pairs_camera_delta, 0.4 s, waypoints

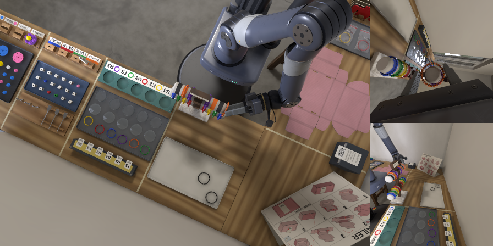R 171 -47 849, -94 23 25, -17 33 -93, 60. Base. Camera 1108, -1 -7 -100

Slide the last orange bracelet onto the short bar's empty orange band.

position x=-31 y=-14 z=+2 rotation rx=-0.1 ry=+0.1 rz=+0.2 grip=-2
